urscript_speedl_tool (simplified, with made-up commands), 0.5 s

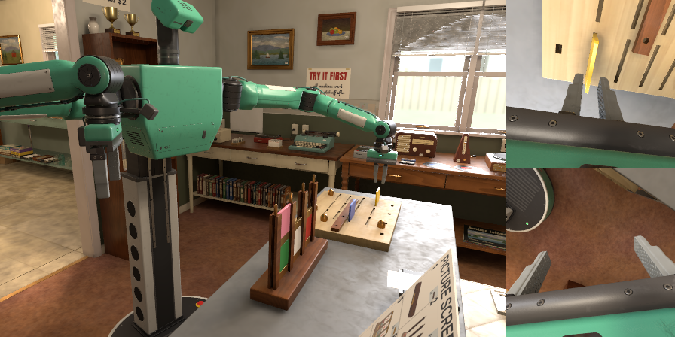R -288 207 673, 0 100 0, 20 0 -98, 110. L 521 398 1367, 0 100 -1, -89 0 45, 20. Base. Camera 527, 0 25 97, 100 -1 0

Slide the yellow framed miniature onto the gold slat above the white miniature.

right: speedl(in_tool([0.000, 0.000, 0.000, 0.00, 0.00, 0.00]), a=5)
right: rq_move(0)
left: speedl(in_tool([0.001, -0.001, 0.047, 0.00, 0.00, 0.00]), a=5)
left: rq_move(209)
set_base([0.000, 0.000, 0.000])
